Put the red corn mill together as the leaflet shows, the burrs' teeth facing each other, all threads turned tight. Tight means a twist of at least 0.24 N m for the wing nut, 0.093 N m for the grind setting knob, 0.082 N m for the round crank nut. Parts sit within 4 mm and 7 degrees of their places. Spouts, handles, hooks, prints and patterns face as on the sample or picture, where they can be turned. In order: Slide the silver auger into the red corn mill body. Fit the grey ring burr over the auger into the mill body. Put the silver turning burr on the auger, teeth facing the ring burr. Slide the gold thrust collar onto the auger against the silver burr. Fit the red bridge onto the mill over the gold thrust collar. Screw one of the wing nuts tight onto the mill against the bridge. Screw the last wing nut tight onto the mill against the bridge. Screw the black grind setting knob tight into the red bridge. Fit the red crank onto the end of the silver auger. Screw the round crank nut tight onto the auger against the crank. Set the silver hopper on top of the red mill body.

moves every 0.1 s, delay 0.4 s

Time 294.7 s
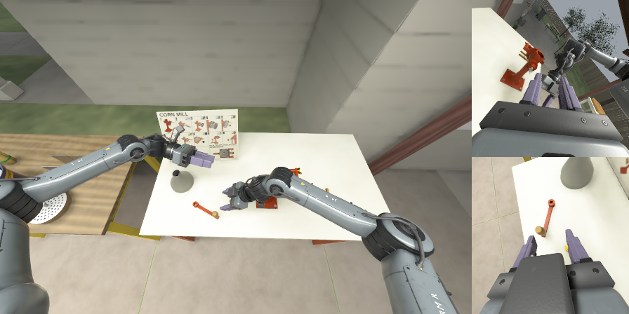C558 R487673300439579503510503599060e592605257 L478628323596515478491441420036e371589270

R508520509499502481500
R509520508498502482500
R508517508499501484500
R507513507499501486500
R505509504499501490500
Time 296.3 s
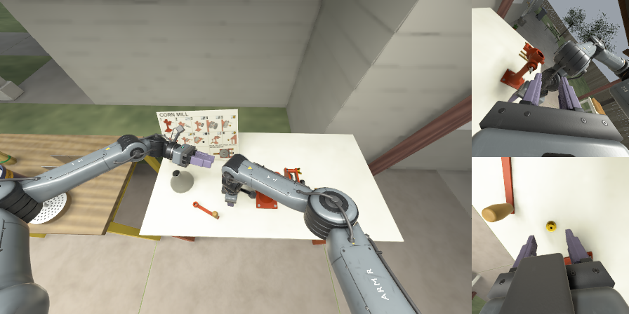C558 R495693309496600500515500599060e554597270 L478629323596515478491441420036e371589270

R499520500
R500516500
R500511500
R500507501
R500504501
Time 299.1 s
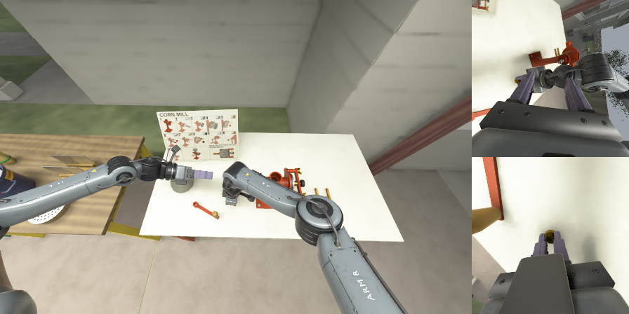C558 R495704309496600501515499599016e550603268 L472649318588546513547422459061e362587258

R522487470e536488499 L494517495490488508500
R525491466e536489497 L494518494490488508500
R524494468e532493495 L495517495491487508500
R519496473 L495517494491487508500
R513498481 L493517494491487508500
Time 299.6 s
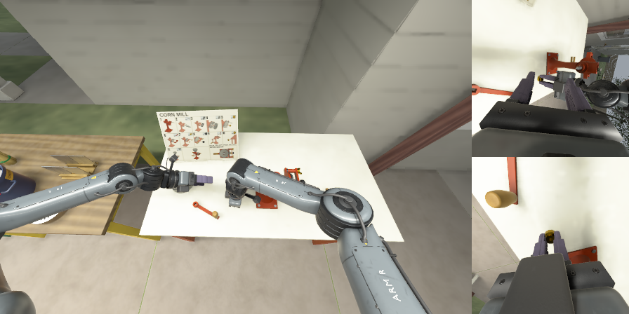C558 R500691302496600501515499599016e563597270 L469658316575562523565425488061e361587257

R508499489e508494499 L493517495491487508500
R503500495e502494501 L494517494490487508500
R501499499e499498501 L494516494490487508500
Re499501500 L493516493491487508500
L493517493491487509500
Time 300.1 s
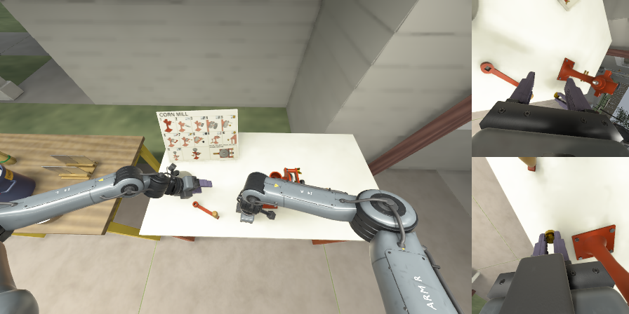C558 R511688287496600501515499599016e580593267 L466668313559576527575436518061e363589259

L493517493491487509500
L494517494491487508500
L493516493491487508500e517505516
L493516493491487509500
L493516493491486509500
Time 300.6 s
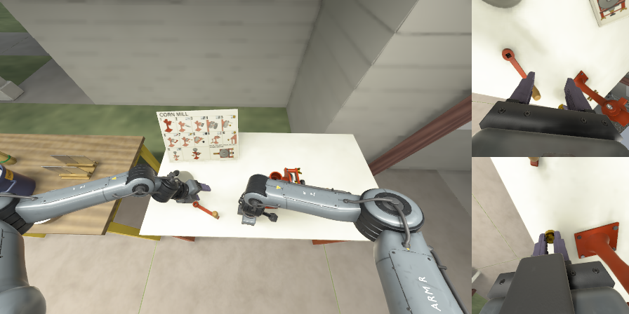C558 R512688286496600501515500599016e580591268 L462677309540589524575454547061e368593265

L494516492491486509500
L494516492491487509500
L494515492491488509500
L494514493492489508500
L495512494493490507500
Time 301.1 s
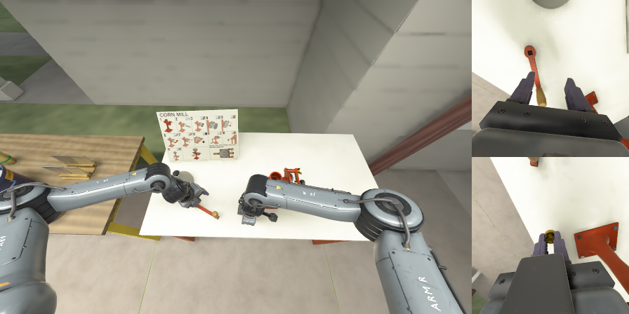C558 R512688286496600501515500599016e580591268 L459686305520597516566475571061e377597273

L496508495495493505500
L498504497497496503500e508498506
L499502499e505496505
L499501501500499501500
hold
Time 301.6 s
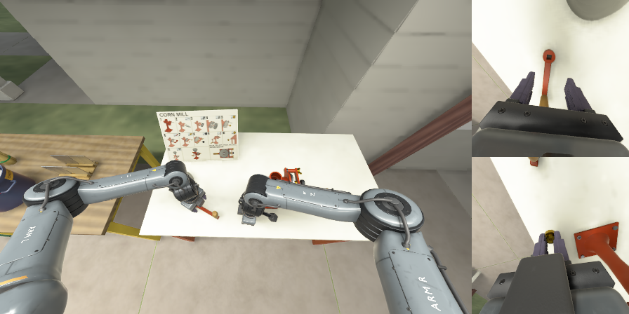C558 R512688286496600501515500599016e580591268 L456694301503600503550496587061e387602279

L500500499500500500500
hold
hold
hold
L500504500500500500479
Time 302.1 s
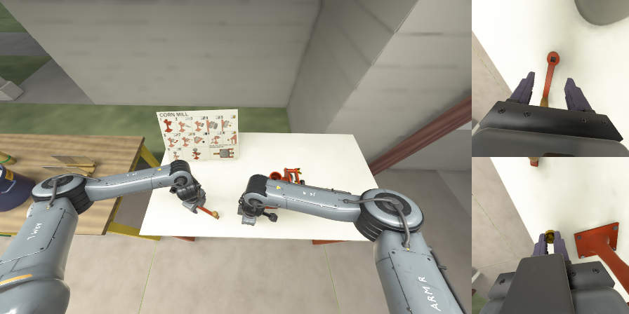C558 R512688286496600501515500599016e580591268 L455695300500600500546500589061e389602281

L500508500
L501514500
L501518500
L501520500
L501520500
L500516500500501500500
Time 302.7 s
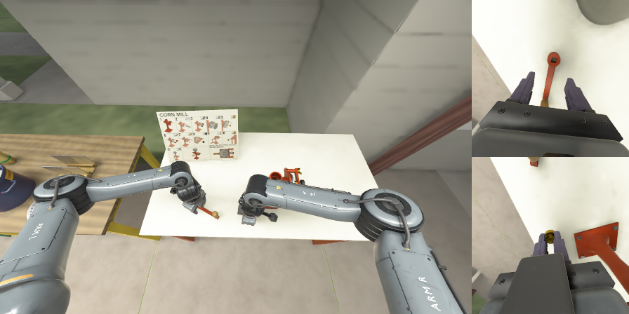C558 R512688286496600501515500599016e580591268 L455698300500600500546500589054e389603281

L499511500
L500506500
L500503500
hold
L500501500
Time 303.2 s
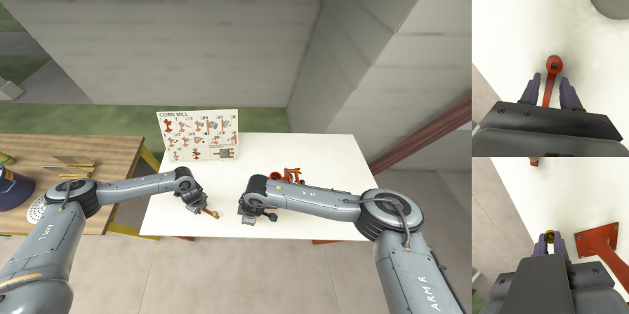C558 R512688286496600501515500599016e580591268 L455708300500600500547500588040e392607280

hold
hold
L501500500500500499461
hold
L500500500500500500500
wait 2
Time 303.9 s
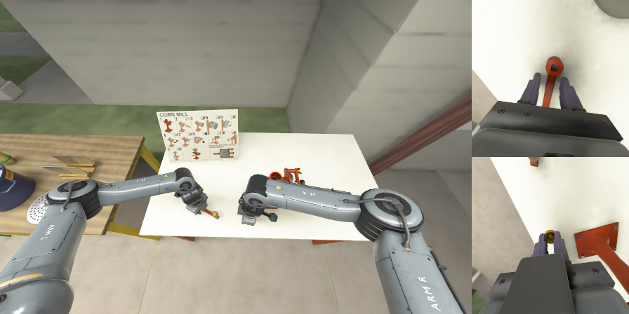C558 R512688286496600501515500599016e580591268 L455709300500600500547500588040e392608280

hold
hold
hold
hold
hold
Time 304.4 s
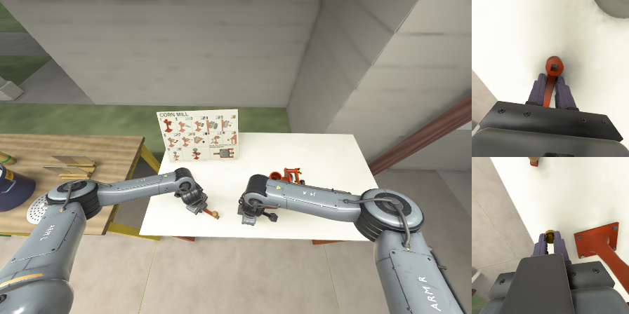C558 R512688286496600501515500599016e580591268 L455709300500600500547500588017e392608280

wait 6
L500499500
L500497500
L500494500
L500487501
L501481501501501500500
L503477502503503499500
L504478503505506498500
L507483505508508497500
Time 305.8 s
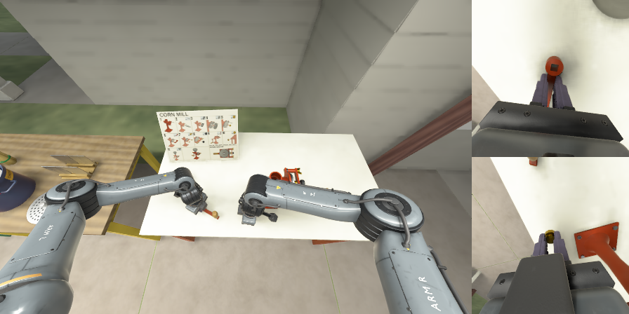C558 R512688286496600501515500599016e580591268 L455707300500600500547500588015e391608280

L509489506510510496500
L510494506511512495500
L510495506511513495500
L511495506512513496500
L512495506512513496500
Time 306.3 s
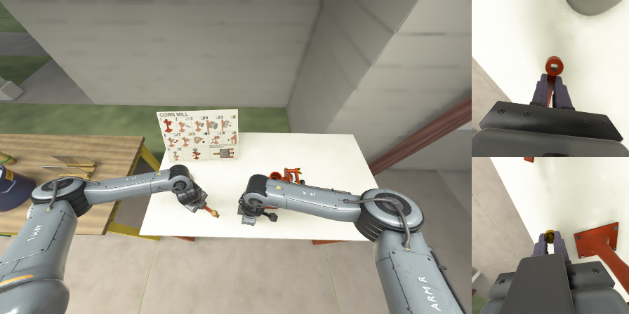C558 R512688286496600501515500599016e580591268 L458697302504599510556490582015e388603280

L511495506511512495500
L510495505511512495500e487495491
L510494506512513496500
L512493506512513496500
L512494505512513496500
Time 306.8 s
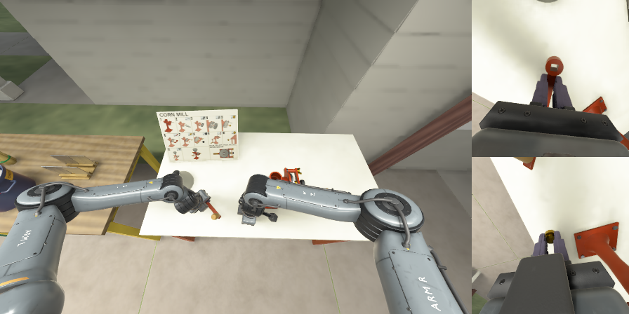C558 R512688286496600501515500599016e580591268 L464694305516594529572469562015e382603276

L511494505512513496500
L511494505512513496500
L511494505512513496500
L511494505512512496500
L511494505512512496500
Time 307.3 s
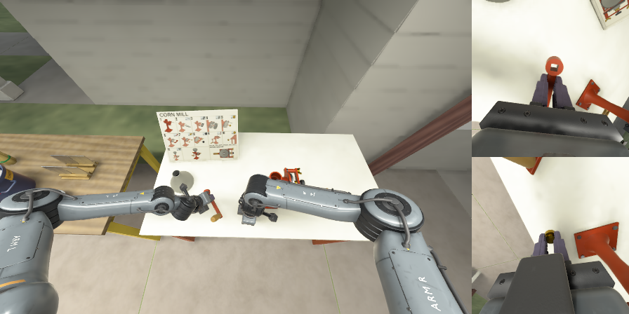C558 R512688286496600501515500599016e580591268 L470691308531585544581453535015e377601271

L512493505513513496500
L512493504513513496500
L511493503512512496500
L511493504512512497500
L511493504513513497500
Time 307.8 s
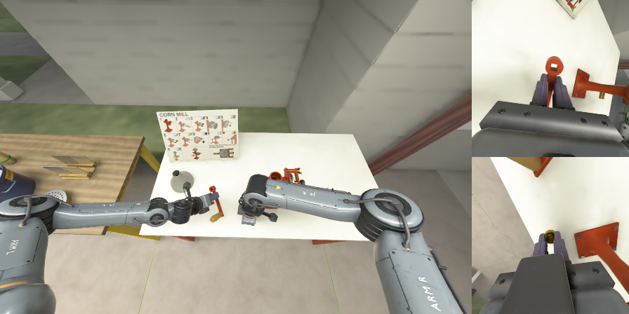C558 R512688286496600501515500599016e580591268 L476688311547571552582443503015e374602267

L511494503513513496500
L511494503512512496500
L511494503512512497500e505502505
L511493503512512497500
L511493503512512496500
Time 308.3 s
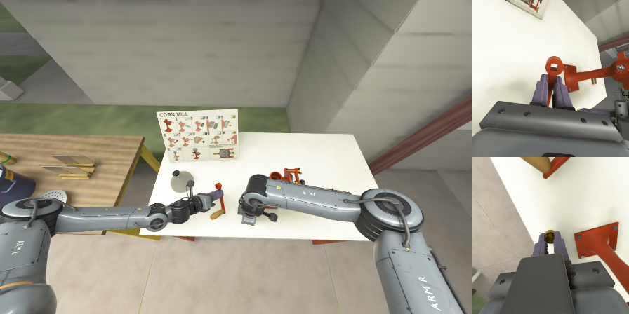C558 R512688286496600501515500599016e580591268 L482685313564554554575442469015e374605266

L511493502512512496500
L511494502512512496500
L510494502513512496500
L511494502513512497500
L510493502513512497500
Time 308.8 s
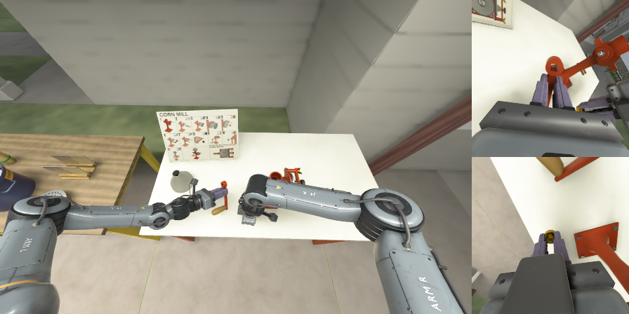C558 R512687286496600501515500599016e580591268 L488681315579537548561448440015e376606268

L511493502512512496500
L510494502512512496500
L510494501512512496500
L510494501512512496500
L510494501513512496500
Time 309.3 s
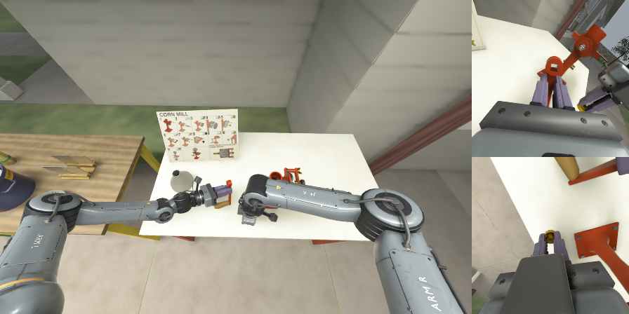C558 R512687286496600501515500599016e580591268 L494677316591521536541463417015e380609270

L509494502513512496500
L510494501512512495500
L512495500511511496500
L514496500509509497500
L515497501507507498500
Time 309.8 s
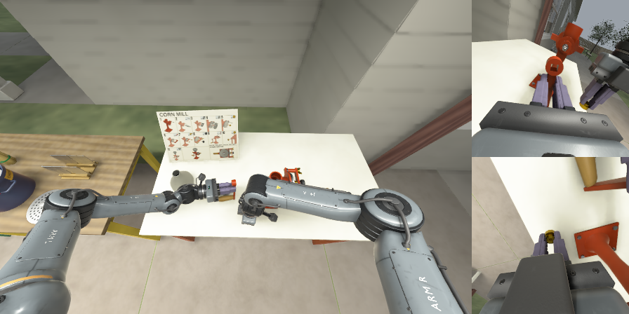C558 R512687286496600501515500599016e580591268 L499674316598507517518482403015e387611274

L515498501504504498500
L512499500502502499500
L508500500
L504499500
hold
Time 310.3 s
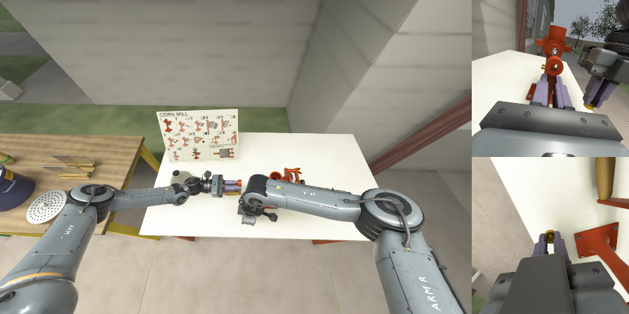C558 R512687286496600501515500599016e580591268 L507672317600500500500499400015e396614279

hold
hold
hold
L503499501501500500500
L507498501
L513496501502500501500
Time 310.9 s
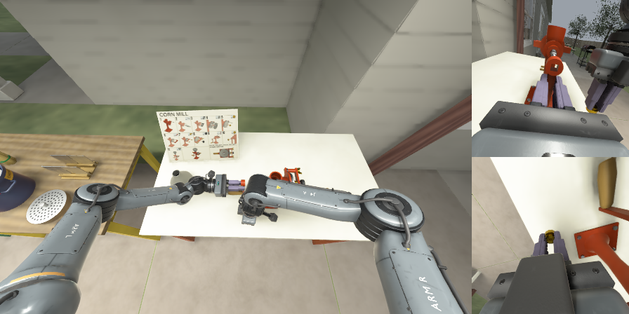C558 R512687286496600501515500599016e580591268 L510672317600499499499500400015e399615280

L517495501
L518497500501500501500e512498507
L515499500
L512499500
L508500500
L506500500
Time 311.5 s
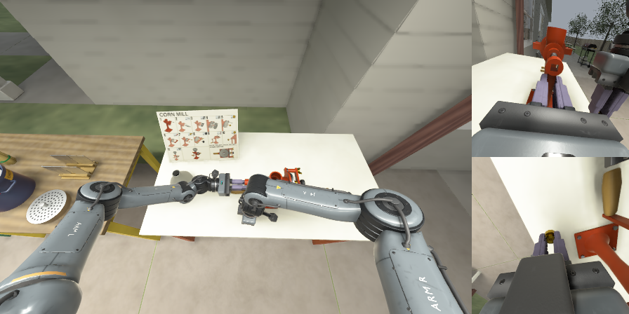C558 R512687286496600501515500599016e580591268 L515670317600500499499502400015e402614282

L504500500
hold
hold
hold
L502500500
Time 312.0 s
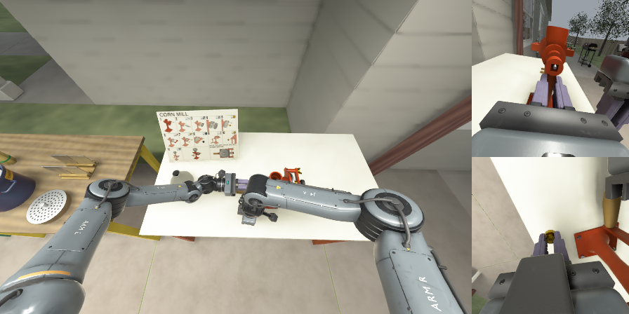C558 R512688286496600501515500599016e580591268 L521670317600501499499503400015e406615283

L505500500
L508500500
L508500500
L506500500
L504500500
hold
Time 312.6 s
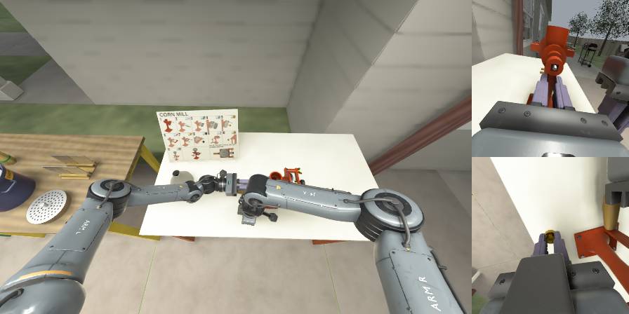C558 R512688286496600501515500599016e580591268 L522670317600501499499503400015e407615283

hold
hold
hold
L501500500500500500525
hold
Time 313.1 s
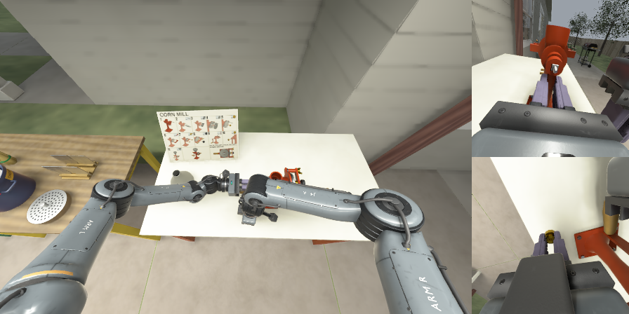C558 R512688286496600501515500599016e580591268 L525670317600500499499503400015e409616284

hold
hold
hold
L500500500
hold
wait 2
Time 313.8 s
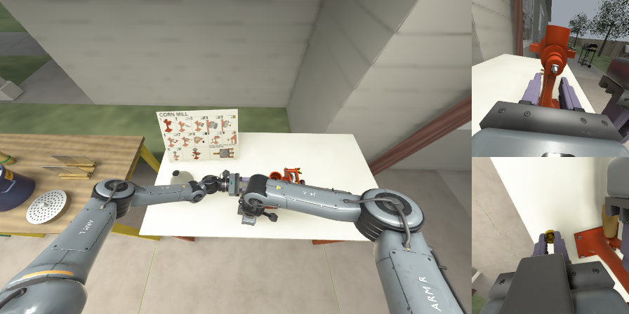C558 R512688286496600501515500599016e580591268 L525670317600500499499503400040e409616284

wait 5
L499500500
L497500500
L492500501
L485500501
L477500500499500500500
L471499500498500501500
L470498500495501502500
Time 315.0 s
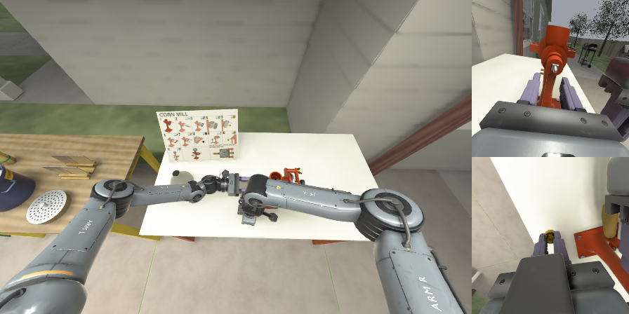C558 R512688286496600501515500599016e580591268 L524670317600500499499503400040e409616284

L473497500491502502500
L478497498487502503500
L483495497485502504500
L485494498484503504500
L486494499483503504500
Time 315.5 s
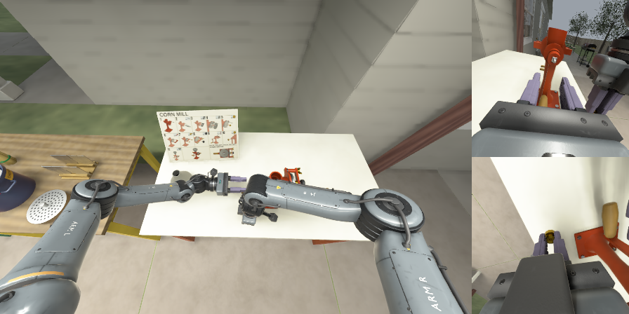C558 R512687286496600501515500599016e580591268 L510670317600502498498497400040e399612282

L486495498483503505500
L487494497483503505500
R499498501 L486495498483503505500
R497496501501501502500 L487494498483503505500
R493491502503502506500 L486494498483502505500
